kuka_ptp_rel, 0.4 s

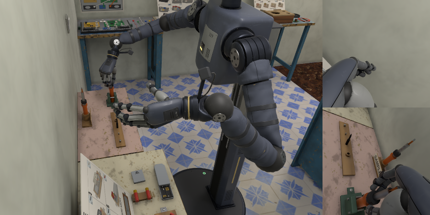R joints 28 65 -44 85 100 -51 -56, 496 -379 134, -1 0 -100, 58 81 -1, 28, tips 15 25 124, 24 68 126, 6 69 126, -10 40 66, -21 39 59. L joints -8 36 40 134 74 -59 82, 458 333 495, 55 -83 -5, -82 -55 16, 96, tips 15 12 123, 21 -106 124, 4 -106 125, -13 -107 122, -28 -104 102. Torso joints 841. Base. Camera 531 914 873, -20 -79 -58, -97 22 3

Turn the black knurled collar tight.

R: PTP_REL {A1 16.52, A2 -13.66, A3 -6.24, A4 -22.57, A5 0.12, A6 -35.75, A7 -46.07}
R: GRIP(28.8)
L: PTP_REL {A1 0.02, A2 0.06, A3 0.13, A4 0.04, A5 0.09, A6 -0.07, A7 0.08}
